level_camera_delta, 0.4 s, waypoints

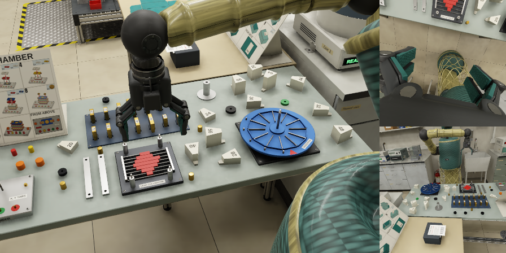R -86 550 643, 0 100 0, 99 0 16, 112. Base. Camera 899, -1 64 77, 100 1 0

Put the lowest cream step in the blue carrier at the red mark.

R500500500500500500501 B553506628
